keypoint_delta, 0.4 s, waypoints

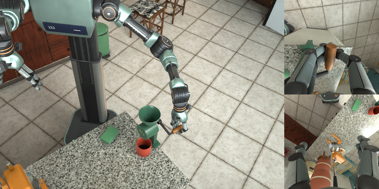R -430 727 694, 0 100 0, 99 0 -12, 126, tips 0 -75 146, 12 74 147, -12 74 147. L 235 1137 773, 11 98 -19, 66 -21 -72, 0, tips 0 6 144, 12 -3 146, -12 -3 146. Camera 2170, 3 74 67, 100 -4 0

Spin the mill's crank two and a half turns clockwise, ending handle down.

R501500498499500501499500500 L466430522508505543507500544t500482490i500513493m500514493
